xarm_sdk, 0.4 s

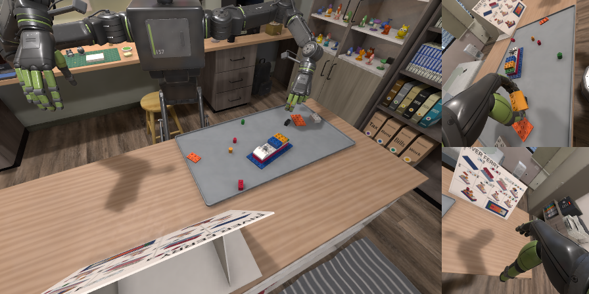R 484 -261 1116, 0 0 -100, 100 0 0, 96, tips 15 -12 123, 21 106 124, 4 106 125, -13 107 122, -28 104 102. L 316 489 894, -3 -3 -100, -85 53 1, 41, tips 15 -18 124, 24 -74 125, 7 -74 125, -10 -42 57, -22 -41 52. Base. Camera 1009 51 1390, -69 13 -71, 17 99 1
right.set_servo_cartesian([484.3, -260.6, 1116.1, -179.9, 0.1, 90.0])
right.set_gripper_position(850)
right.move_thumb(15.0, -12.0, 123.1)
right.move_index(21.1, 105.6, 124.2)
right.move_middle(4.0, 106.3, 125.3)
right.move_ring(-12.5, 106.7, 121.6)
right.move_little(-28.1, 104.4, 102.2)
left.set_servo_cartesian([316.1, 488.8, 893.5, 179.7, -2.2, -121.7])
left.set_gripper_position(367)
left.move_thumb(15.1, -17.7, 124.5)
left.move_index(23.9, -73.9, 125.3)
left.move_middle(6.6, -74.5, 125.2)
left.move_ring(-9.6, -41.5, 57.0)
left.move_little(-21.7, -41.4, 51.6)
base.move(0.0, 0.0, 0.0)

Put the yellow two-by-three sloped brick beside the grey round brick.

right.set_servo_cartesian([484.6, -260.5, 1115.9, -179.8, 0.0, 90.0])
left.set_servo_cartesian([379.5, 435.7, 896.6, 179.5, -3.8, -100.4])
left.set_gripper_position(236)
left.move_thumb(18.1, -52.0, 114.4)
left.move_index(22.0, -56.1, 121.2)
left.move_middle(5.9, -58.3, 120.2)
left.move_ring(-10.6, -42.5, 56.0)
left.move_little(-21.4, -41.6, 51.4)
